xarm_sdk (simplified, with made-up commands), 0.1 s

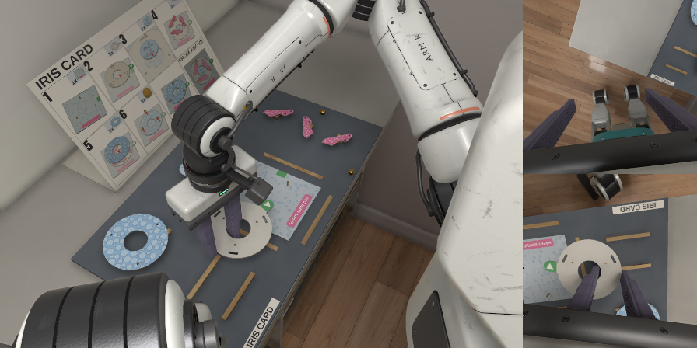R 375 -310 78, 1 1 -100, 71 70 1, 40. L 357 18 270, 0 0 -100, 0 -100 0, 128. Base. Camera 292 77 718, 2 -63 -77, -100 -1 -2
right.set_servo_cartesian([375.0, -310.5, 77.6, 179.5, 0.0, 134.7])
right.set_gripper_position(266)
left.set_servo_cartesian([357.4, 18.0, 270.2, 179.9, 0.0, 0.0])
left.set_gripper_position(850)
base.move(0.0, 0.0, 0.0)

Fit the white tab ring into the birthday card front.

right.set_servo_cartesian([350.7, -360.8, 76.2, 179.9, 0.2, 141.0])
right.set_gripper_position(255)
left.set_servo_cartesian([357.5, 18.3, 270.3, 180.0, 0.0, 0.0])
base.move(-0.2, 0.1, 0.0)
